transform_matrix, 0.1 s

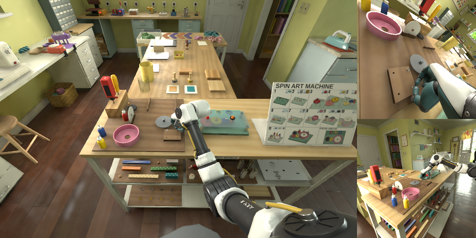R 579 -247 29, 2 1 -100, 94 35 2, 0, tips 17 35 106, 19 54 107, 7 43 71, -10 41 64, -21 39 58. Base. Head -23 42. Camera 76 -36 617, 67 -29 -69, -39 -92 0
matrix: -0.347 0.938 0.020 0.579 0.938 0.347 0.005 -0.247 -0.002 0.020 -1.000 0.029; gripper: 0.000; thumb: 0.017 0.035 0.106; index: 0.019 0.054 0.107; middle: 0.007 0.043 0.071; ring: -0.010 0.041 0.064; little: -0.021 0.039 0.058
base: 0.000 0.000 0.000
head: -0.399 0.740

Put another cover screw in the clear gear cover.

matrix: -0.347 0.938 0.019 0.578 0.938 0.347 0.005 -0.247 -0.002 0.020 -1.000 0.030; index: 0.019 0.053 0.107; middle: 0.007 0.043 0.072
